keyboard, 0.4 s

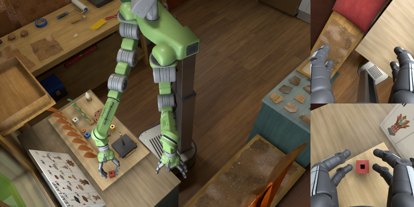R -347 1468 617, 16 79 -59, -97 0 -26, 46, tips 18 -31 146, 18 31 146, -18 31 146, -18 -31 147. L 3 1351 570, 1 98 -20, -98 5 21, 126, tips 18 74 147, 18 -74 147, -18 -74 147, -18 74 147. Base. Camera 1540, -5 80 60, 100 6 0

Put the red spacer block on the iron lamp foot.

R> d1 f12 s1
